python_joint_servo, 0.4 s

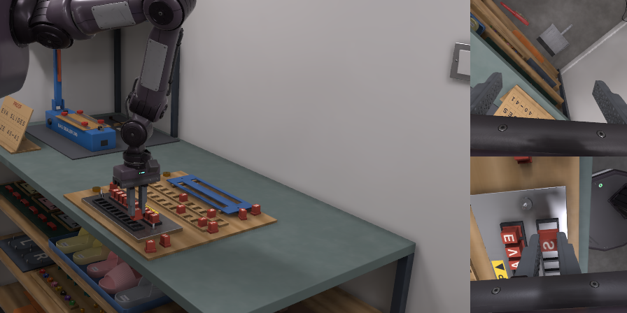R joints 46 113 -115 131 -25 -22 43, 114 -405 74, 0 0 -100, -72 69 0, 19. L joints -29 130 31 111 -72 30 136, 443 320 364, 0 0 -100, 0 100 0, 110. Torso joints 886. Base. Camera -1256 -801 683, 95 10 -31, 13 -99 5
right.servo_j([0.810, 1.977, -2.002, 2.285, -0.437, -0.379, 0.753])
right.gripper.move(0.019)
left.servo_j([-0.497, 2.273, 0.533, 1.939, -1.253, 0.527, 2.382])
left.gripper.move(0.110)
torso.move(0.886)
base.move(0.000, 0.000, 0.000)

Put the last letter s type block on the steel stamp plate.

right.servo_j([0.804, 1.924, -2.031, 2.245, -0.392, -0.386, 0.750])
right.gripper.move(0.000)
left.servo_j([-0.495, 2.271, 0.532, 1.942, -1.254, 0.526, 2.382])
